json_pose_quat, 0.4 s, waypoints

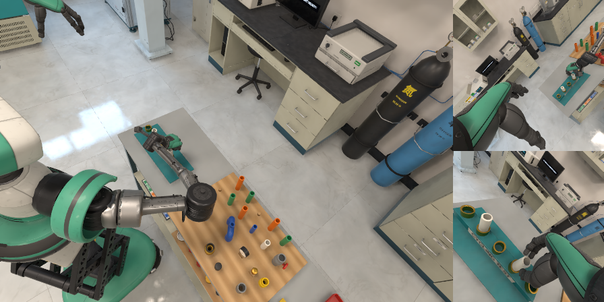R 455 -245 107, 2 0 -100, 95 -31 2, 29, tips 15 24 124, 24 68 125, 6 68 126, -10 43 57, -22 41 52. L 480 133 565, 0 0 -100, -62 78 0, 96, tips 15 12 123, 21 -106 124, 4 -106 125, -13 -107 122, -28 -104 102. Base. Camera -155 -541 1111, 57 4 -82, 27 -95 15
{"right": {"position": [0.455, -0.245, 0.107], "rotation": [0.004, 0.810, 0.586, 0.008], "gripper": 0.029, "thumb": [0.015, 0.024, 0.124], "index": [0.024, 0.068, 0.125], "middle": [0.006, 0.068, 0.126], "ring": [-0.010, 0.043, 0.057], "little": [-0.022, 0.041, 0.052]}, "left": {"position": [0.480, 0.133, 0.565], "rotation": [0.000, -0.329, 0.944, 0.000], "gripper": 0.096, "thumb": [0.015, 0.012, 0.123], "index": [0.021, -0.106, 0.124], "middle": [0.004, -0.106, 0.125], "ring": [-0.013, -0.107, 0.122], "little": [-0.028, -0.104, 0.102]}, "base": [0.000, 0.000, 0.000]}

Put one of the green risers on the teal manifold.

{"right": {"position": [0.437, -0.291, 0.137], "rotation": [0.002, 0.810, 0.586, 0.001], "gripper": 0.036, "thumb": [0.015, 0.021, 0.124], "index": [0.024, 0.072, 0.125], "middle": [0.007, 0.073, 0.125], "ring": [-0.010, 0.040, 0.064], "little": [-0.021, 0.039, 0.059]}, "left": {"position": [0.480, 0.132, 0.565], "rotation": [0.002, -0.329, 0.944, 0.001]}}
